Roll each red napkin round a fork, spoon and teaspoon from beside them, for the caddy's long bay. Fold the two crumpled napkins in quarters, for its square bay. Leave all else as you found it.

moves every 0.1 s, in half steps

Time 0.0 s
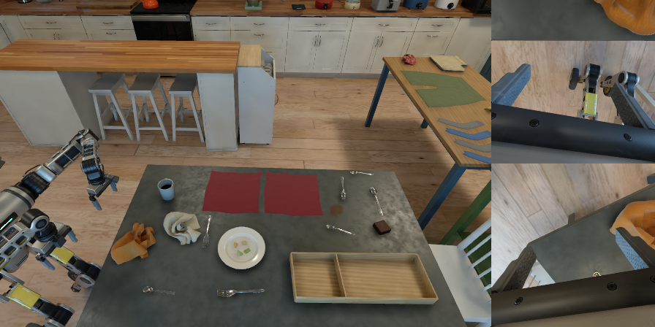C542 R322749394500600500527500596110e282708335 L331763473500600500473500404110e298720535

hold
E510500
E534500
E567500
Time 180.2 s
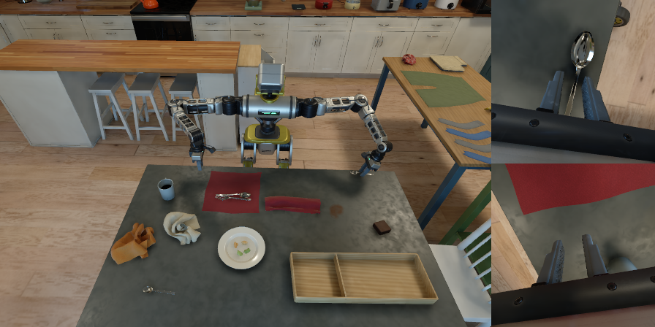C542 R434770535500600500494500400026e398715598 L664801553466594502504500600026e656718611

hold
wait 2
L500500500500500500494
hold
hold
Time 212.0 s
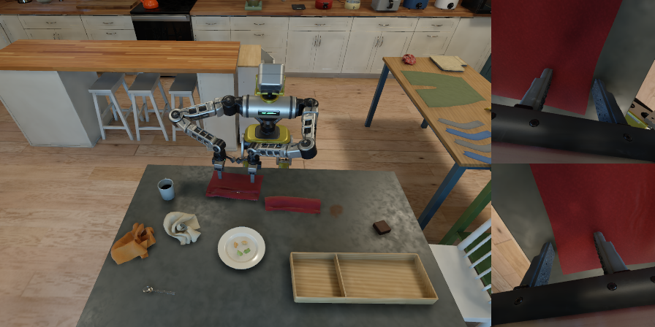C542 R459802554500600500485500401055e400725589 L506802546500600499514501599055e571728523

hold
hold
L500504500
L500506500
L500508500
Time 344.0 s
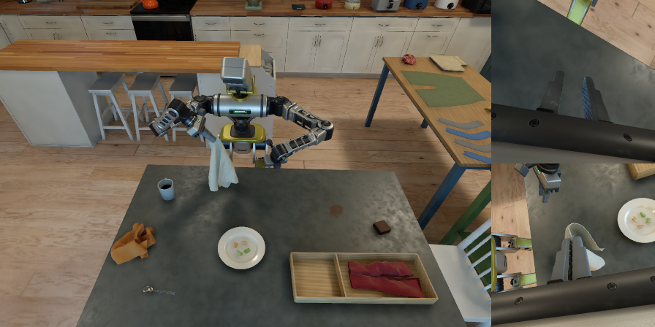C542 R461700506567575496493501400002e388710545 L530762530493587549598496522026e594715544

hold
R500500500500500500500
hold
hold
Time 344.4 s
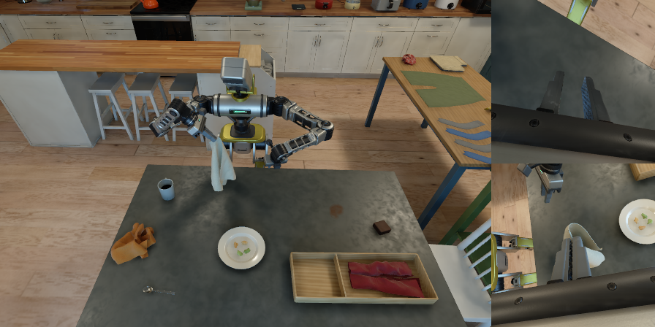C542 R462700507567574496494501400002e388710545 L530762530493587549598496522026e594715544

hold
hold
hold
hold
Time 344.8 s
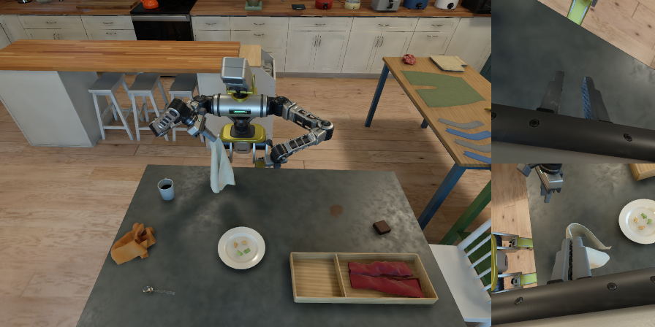C542 R461700506567575496494500400002e388710545 L530762530493587549598496522026e594715544

hold
hold
hold
hold
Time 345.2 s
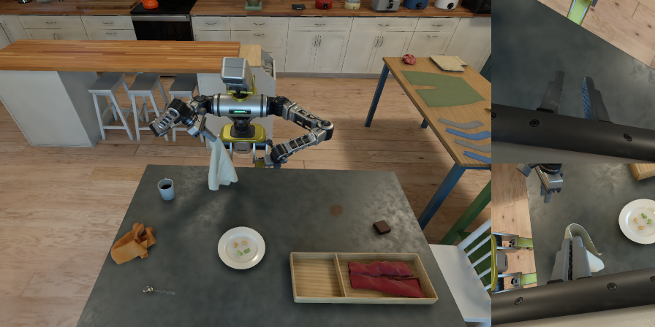C542 R461700506567575496494500400002e388710545 L530762530493587549598496522026e594715544

hold
hold
hold
hold
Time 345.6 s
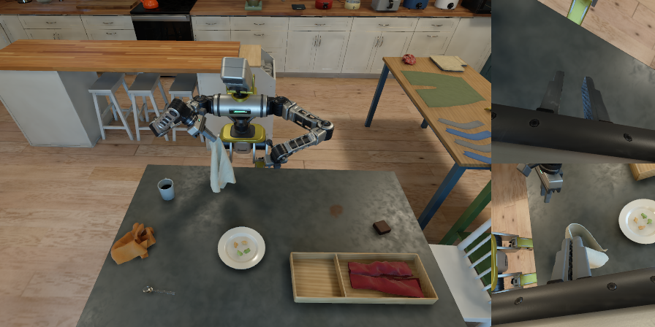C542 R461700506567575496494500400002e388710545 L530762530493587549598496522026e594715544

hold
hold
hold
hold
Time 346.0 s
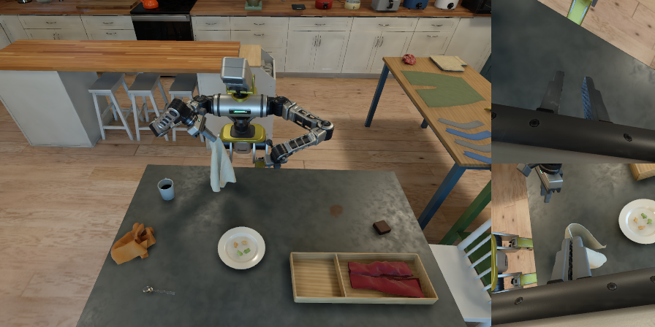C542 R461700506567575496494500400002e388710545 L530762530493587549598496522026e594715544

hold
hold
hold
hold
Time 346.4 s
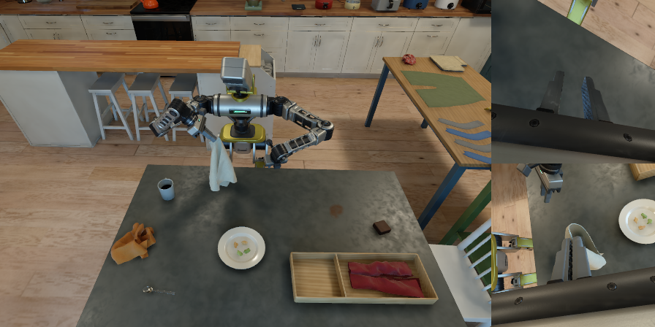C542 R461700506567575496494500400002e388710545 L530762530493587549598496522026e594715544

hold
hold
hold
hold
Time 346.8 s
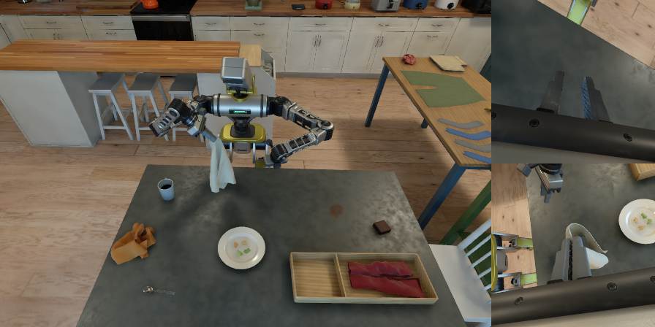C542 R461700506567575496494500400002e388710545 L530762530493587549598496522026e594715544

hold
hold
hold
hold
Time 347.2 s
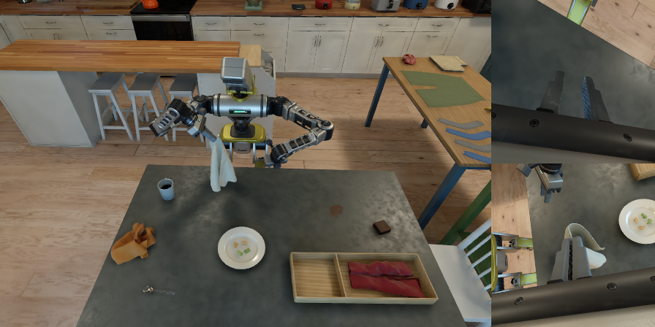C542 R461700506567575496494500400002e388710545 L530762530493587549598496522026e594715544

hold
hold
hold
hold
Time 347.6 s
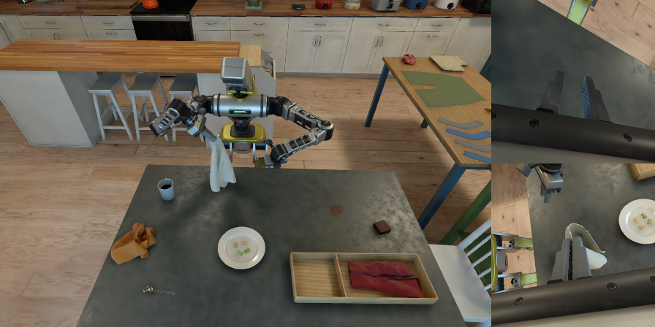C542 R461700506567575496494500400002e388710545 L530762530493587549598496522026e594715544

hold
hold
hold
hold
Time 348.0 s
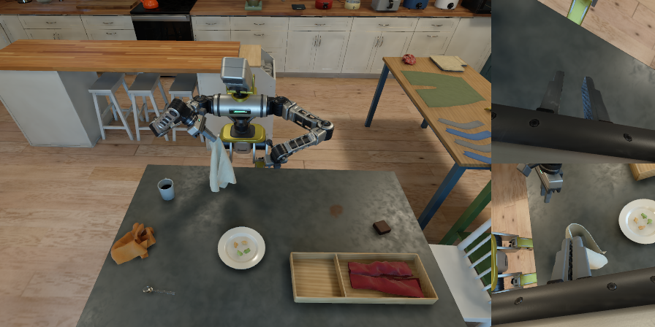C542 R461700506567575496494500400002e388710545 L530762530493587549598496522026e594715544

hold
hold
hold
hold
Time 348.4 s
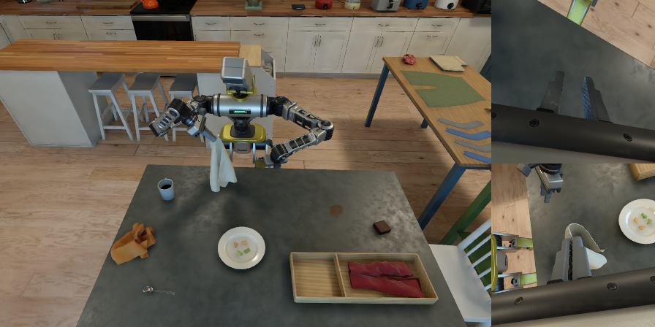C542 R461700506567575496494500400002e388710545 L530762530493587549598496522026e594715544

hold
hold
hold
hold
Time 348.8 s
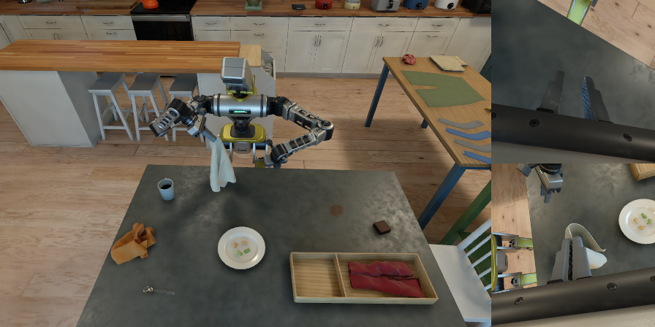C542 R461700506567575496494500400002e388710545 L530762530493587549598496522026e594715544

hold
hold
hold
hold
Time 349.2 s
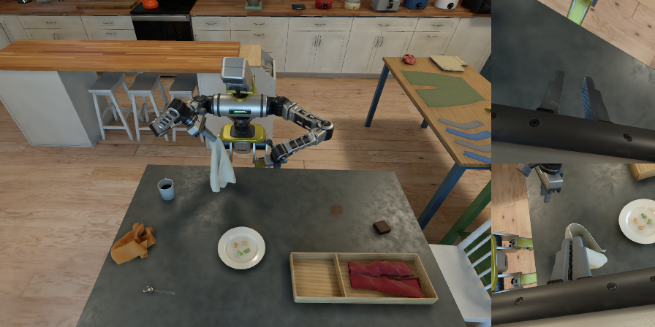C542 R461700506567575496494500400002e388710545 L530762530493587549598496522026e594715544

hold
hold
hold
hold
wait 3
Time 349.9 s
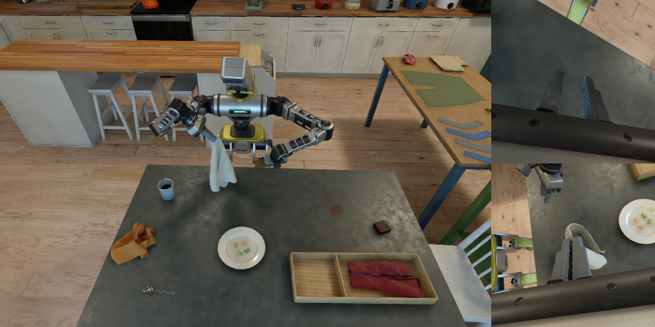C542 R461700506567575496494500400002e388710545 L530762530493587549598496522026e594715544

R500500500496494503500 L503498495502496502514
R500500500493488505500 L505494493505492503500
R502500500489482508500 L507492489505488507500
R502500502487478510500 L504492485507484509500
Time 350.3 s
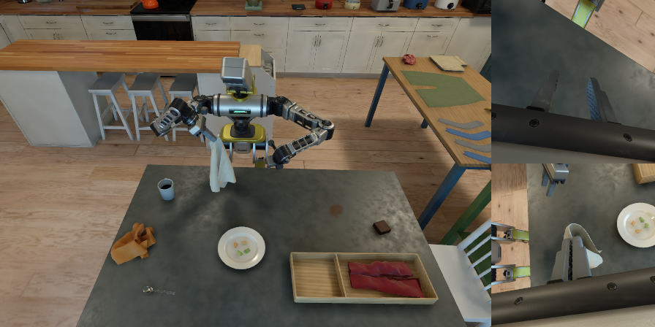C542 R462700506564577498504494400002e390709544 L531761528486585551596499529040e595716545

R503500504488476512500 L502494484509482509500
R505500503486474512500e513478494 L500494484507482509500
R504500501486474512500e508472499 L500494486507482509500
R502498502485476510500e504470501 L498496486509482509500
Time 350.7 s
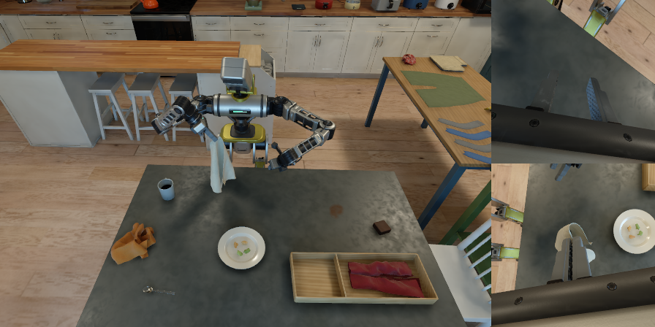C542 R462700507556583501524485404002e393704543 L531760525473580554591503542040e596717547

R503500504485476510500e503470504 L498498486509484509500
R503500504487476510500e505470503 L496498486508484511500
R505498503487476510500e507470503 L496498486508482511500
R505498503486474512500 L494500487507482509500
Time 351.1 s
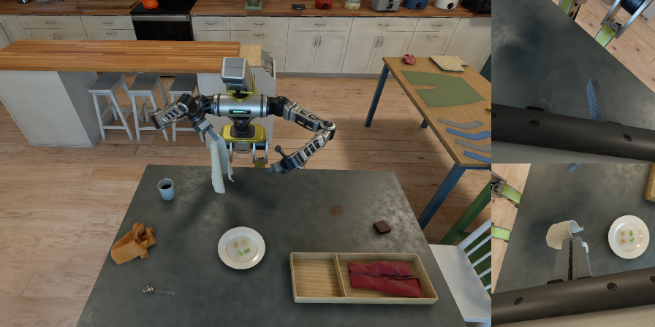C542 R463700508549587502543478412002e394698544 L530759522460573555584506553040e597718548

R504500501486474512500e510478501 L494500487507482509500
R502500502485476510500e505474505 L494500485509482509500
R503498504485476510500e503472508 L492500487509482509500
R503500504487476510500e507472505 L492500487507484509500
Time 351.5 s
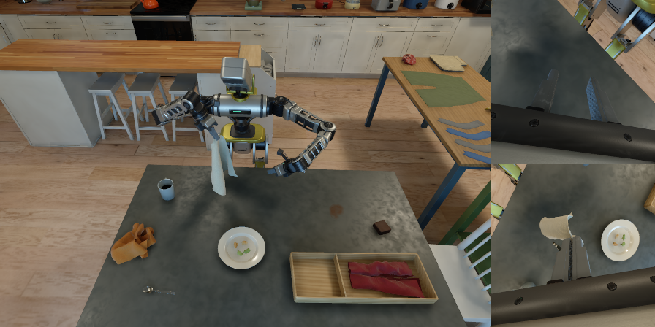C542 R464700508541591501561474425002e395692544 L529759519448567553576508565040e598720549

R505500503487476510500 L492500487507484509500
R505500503486474512500e510478503 L490500487510482511500
R505500503486474512500e507474507 L490502487510482511500
R505498503485476510500 L492502487507482509500
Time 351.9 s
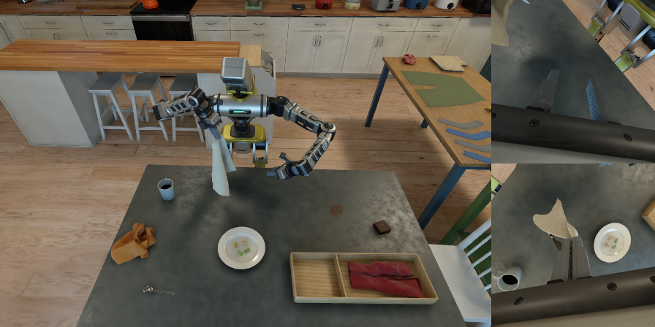C542 R465700509533594498576473441002e397687545 L527760516436559549566509575040e599722550

R502500502485476510500 L490502489507482509500
R503500504488476512500e507482505 L488502490507482509500
R505500503488474512500e505474509 L488502490509482509500
R505498503485474510500 L488504490509484509500
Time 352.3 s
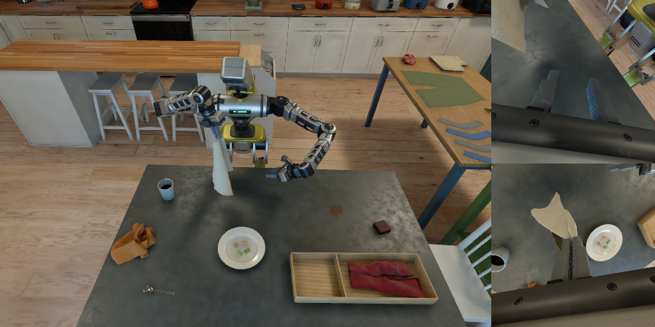C542 R466700510525597494588474460002e399683546 L524760514426551544554507584040e600724552

R505500503485476510500 L488504488507484509500
R502500502485476510500 L486504488507482509500
R503498504488476512500e505484507 L486504490507482509500
R503498504488476512500e504476514 L485504492508482511500
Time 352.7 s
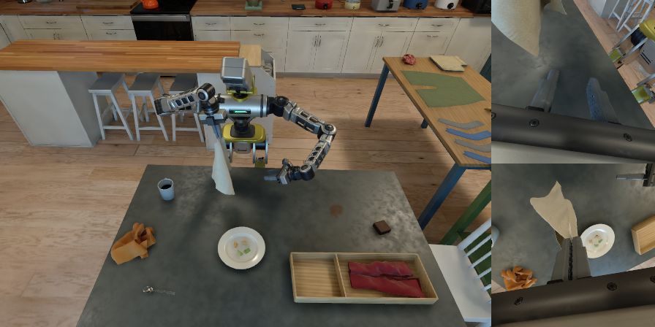C542 R466700510520597489595478477002e400681547 L522761511418544537544506590040e601727553

R504500501485474510500 L485506492508482511500
R504500501485474510500 L483508492509482509500
R502500502486476512500 L481508493509482509500
R502500502487476510500 L479508495507484509500
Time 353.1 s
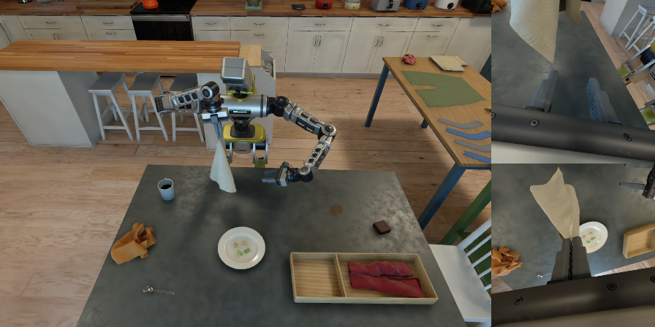C542 R467700511513597480599486500002e401679548 L517763510410535527529502596040e602730556

R502500502489480508500 L481508497507486507500e501520510
R500500500493486505500 L486508498505490505500e502520512
L492504499
R500500500498498502500
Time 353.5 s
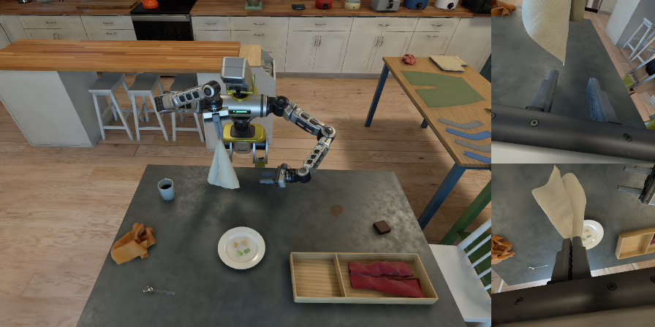C542 R467700511512597477599490509002e400678548 L515764509408531523524500597040e602733557

L500500500
hold
hold
hold
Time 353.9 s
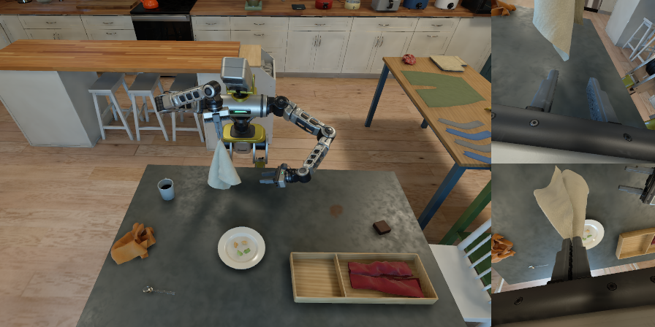C542 R467700511511597477599491510002e401678548 L515764509408531523524500597040e602733557

hold
hold
hold
hold
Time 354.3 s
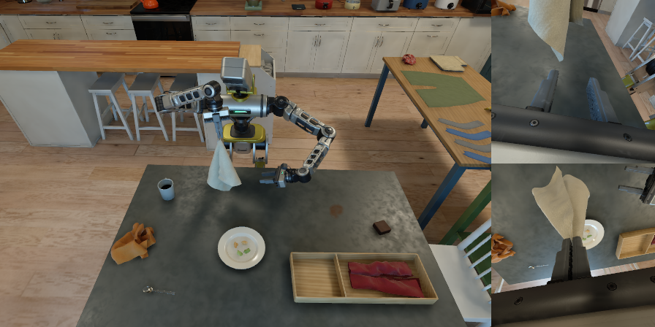C542 R467700511512597477599490509002e401678548 L515764509408531523524500597040e602733557

hold
hold
hold
hold
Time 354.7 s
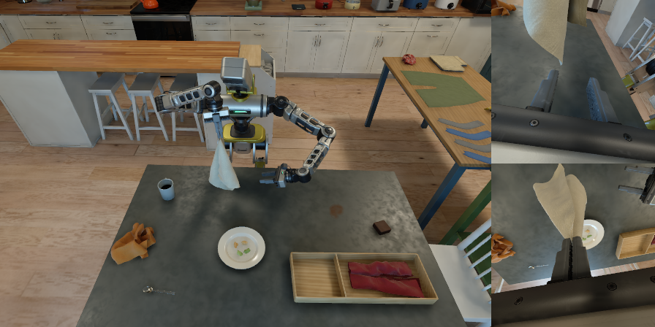C542 R467700511512597477599490509002e401678548 L515764509408531523524500597040e602733557

hold
hold
hold
hold
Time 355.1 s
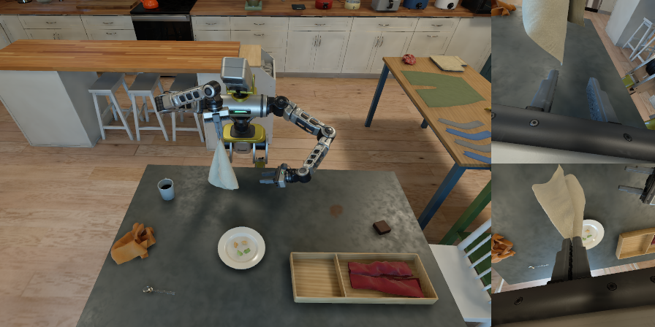C542 R467700511512597477599490509002e401678548 L515764509408531523524500597040e602733557

hold
hold
hold
hold
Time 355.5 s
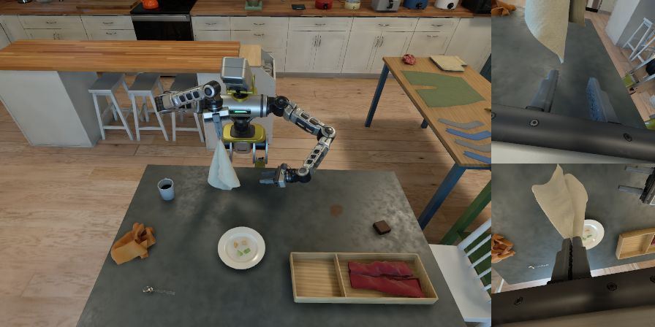C542 R467700511512597477599490509002e401678548 L515764509408531523524500597040e602733557

hold
hold
hold
hold
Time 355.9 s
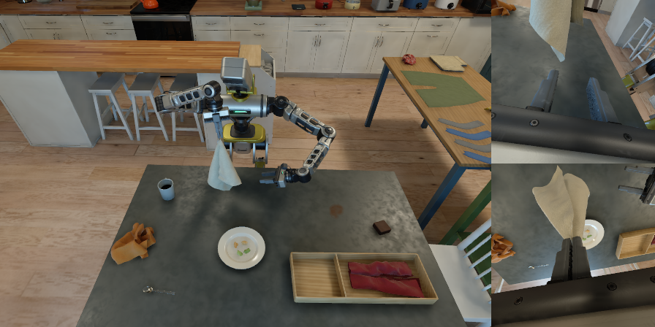C542 R467700511512597477599490509002e401678548 L515764509408531523524500597040e602733557

hold
hold
hold
hold
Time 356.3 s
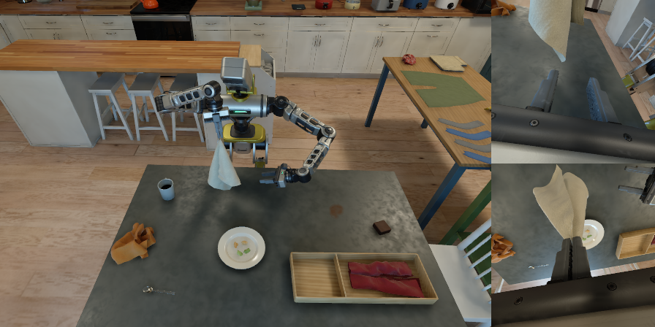C542 R467700511512597477599490509002e401678548 L515764509408531523524500597040e602733557

hold
hold
hold
hold
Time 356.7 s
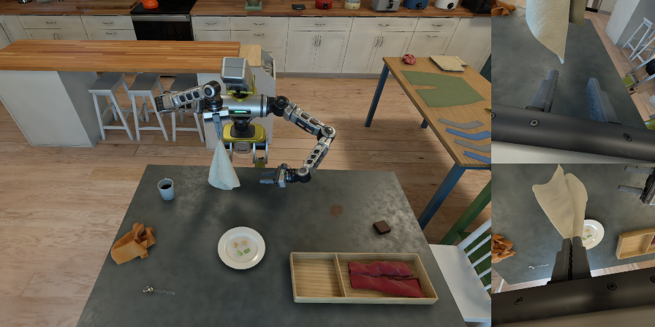C542 R467700511512597477599490509002e401678548 L515764509408531523524500597040e602733557

hold
hold
hold
hold
hold
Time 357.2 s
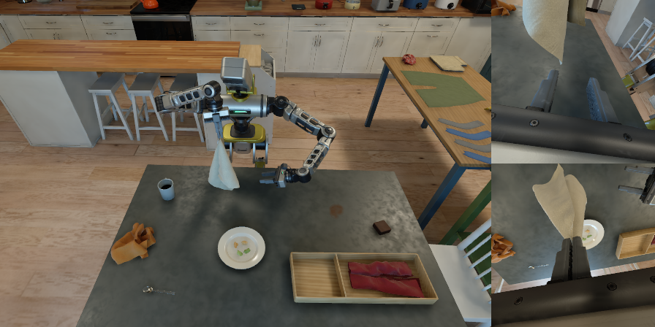C542 R467700511512597477599490509002e401678548 L515764509408531523524500597040e602733557

L495498509500494500488
L490496518500488500500
L487492524500482500500
L482492529500478500500
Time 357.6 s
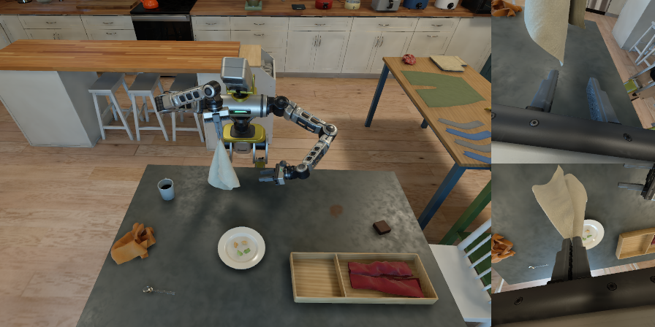C542 R467700511512597477599490509002e401678548 L513763513406531515516500599040e606732562

L480492527500476500500
L479492523500476502500
L479494521500474502500
L477494521500474500500
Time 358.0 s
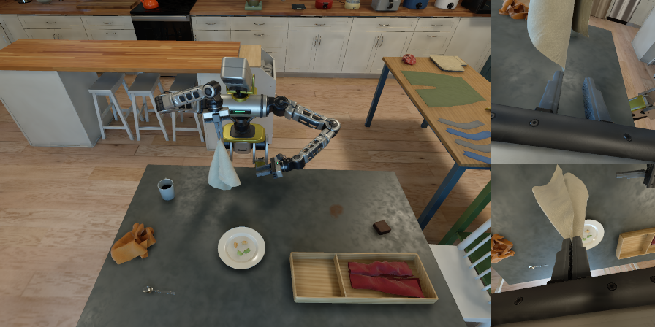C542 R467700511512597477599490509002e401678548 L508761518405531497496500600028e610729570

L475494520500476500500
L474494516500476500500
L474494514500474500500
L472494514500474500500
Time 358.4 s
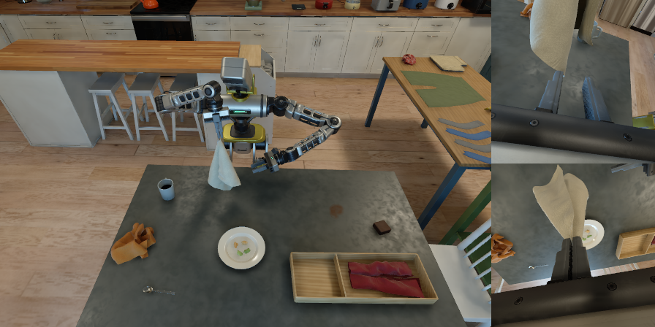C542 R467700511512597477599490509002e401678548 L503760522407531481480500598028e612727572

L475494512500480500500e492456471
L483494506500488500500
L483496506500492502500
L483498506500490502500
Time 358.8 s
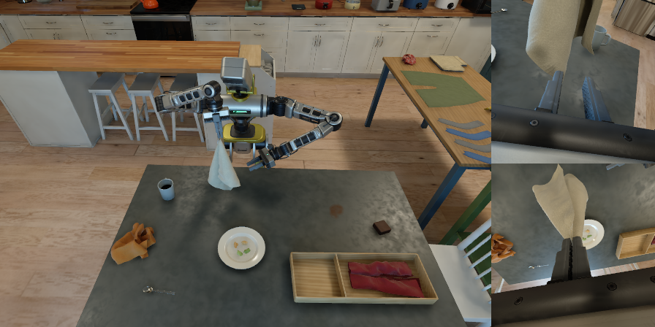C542 R467700511511597477599490509002e401678548 L498759524410530469467500594028e610716565

L485498506500486500500
L478498505500480498500
L467500507502476498500
L464504503502478498500
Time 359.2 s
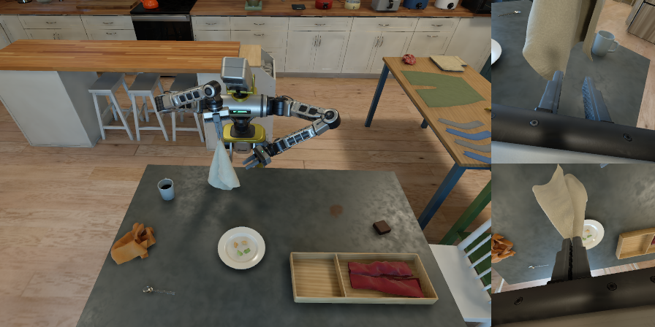C542 R467700511511597477599491509002e401678548 L492758526416530456454500589028e600704552

L476504499500486500500
L490500499
hold
hold
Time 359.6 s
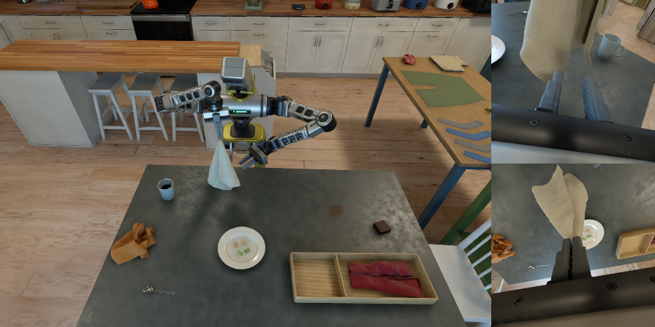C542 R467700511512597477599490509002e401678548 L489759526419531451448500586028e594703546

hold
hold
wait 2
L492500499500500500504
L484500500
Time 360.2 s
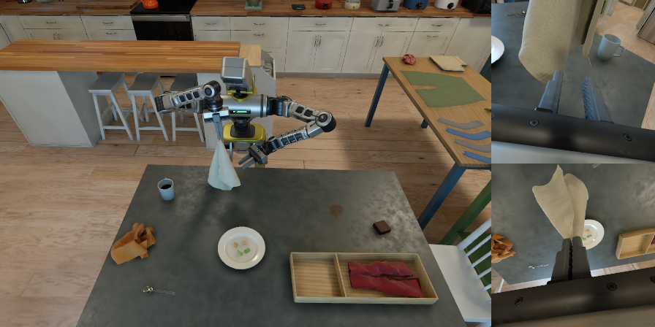C542 R467700511512597477599490509002e401678548 L488759526418530451448500586032e593703545

L476500499500502500500
L469500498500504500500
L467502499500504498500
L467502497500504498500
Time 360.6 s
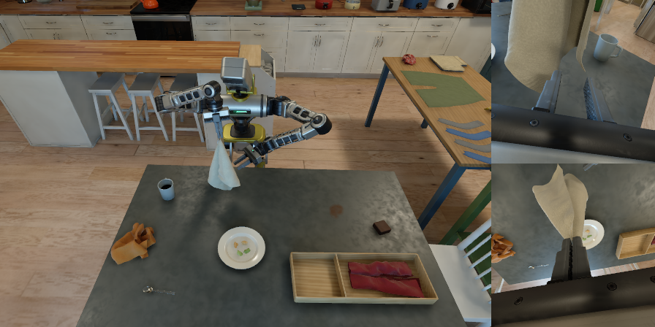C542 R467700511511597477599490509002e401678548 L481759526417531453451500587032e587702540

L467502495500504500500
L467504495
L469506492500502500500
L471506492
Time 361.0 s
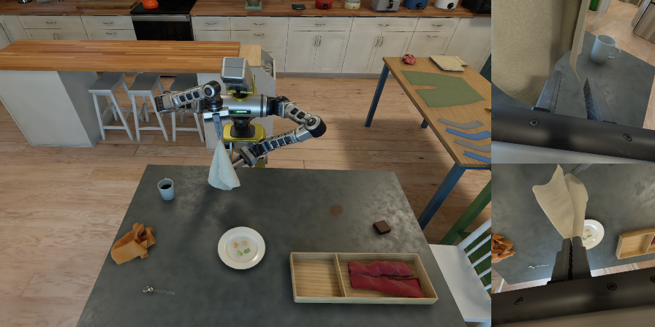C542 R467700511511597477599490509002e401678548 L474760524417531455452500588032e579703535

L470506490
L470508488
L472510488
L474508488
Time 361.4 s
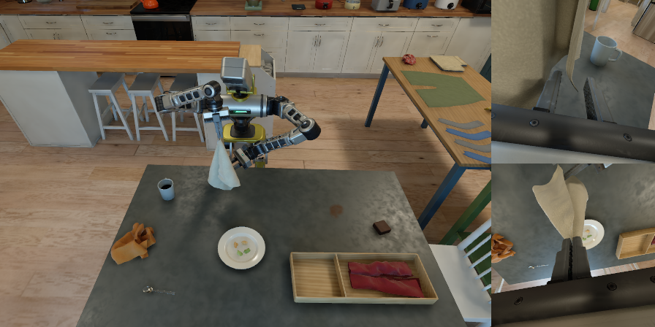C542 R467700511512597477599490509002e401678548 L468762521416531455452500588032e572704531

L478506489
L485506492
L493504495
L498500500
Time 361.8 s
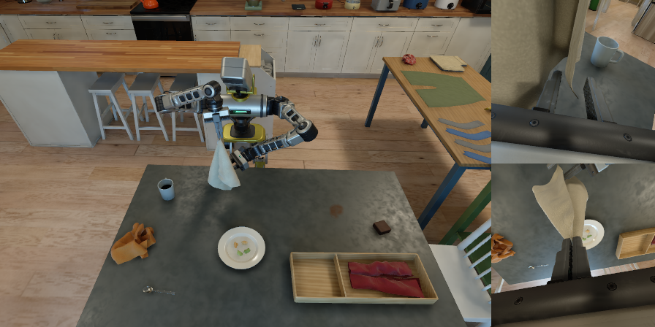C542 R467700511512597477599490509002e401678548 L465763520417531455452500588032e568705530

hold
hold
L500500500500500500468
hold
hold
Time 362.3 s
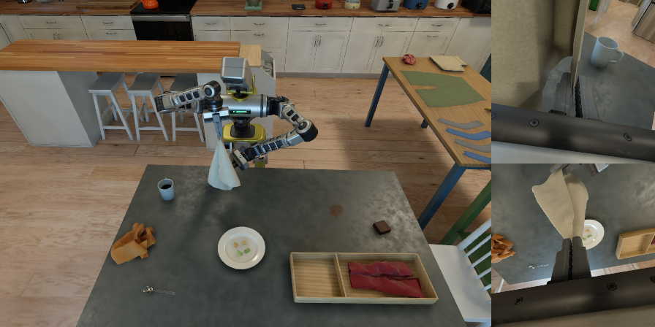C542 R467700511512597477599490509002e401678548 L465763520417531455452500588002e568705530

hold
hold
hold
hold
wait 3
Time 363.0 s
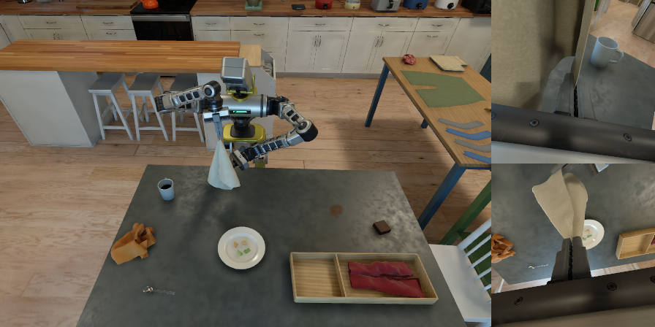C542 R467700511512597477599490509002e401678548 L465763520417531455452500588002e568705530

R502500502 L516500496
R506500501502502500500 L533500493500502500500
R512502502504508497500 L553496492500504500500
R516504502505518495500 L567494490500508500500
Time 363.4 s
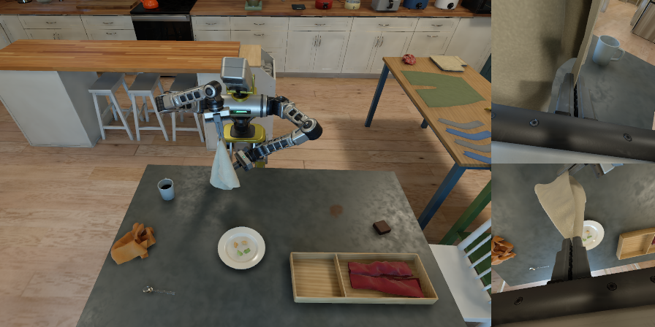C542 R468700511512597478599489507002e402678548 L472762519416531456453500589002e577705533

R517504504507524495500 L571494490500512500500
R519506505509526495500 L567492490500514500500
R519508505511526492500 L562490493500518500500
R517508504511526492500 L556490496500520500500
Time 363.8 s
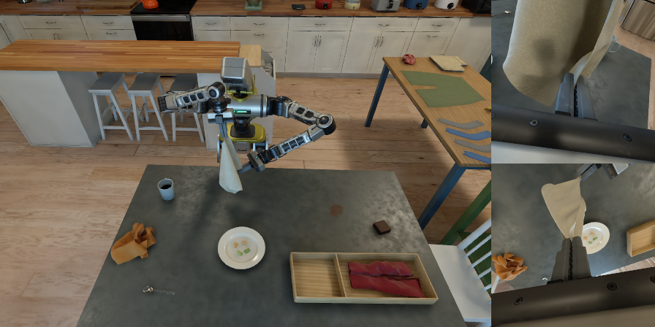C542 R473701512513598482598485487002e405677546 L486760517411531465463500593002e597708548

R515506504509524493500 L552494495502518498500
R513506506507520495500 L548496495501514494500e544574570
R513506504505520495500 L546496496501516492500
R515508504507524495500e506494501 L544488498501520492500
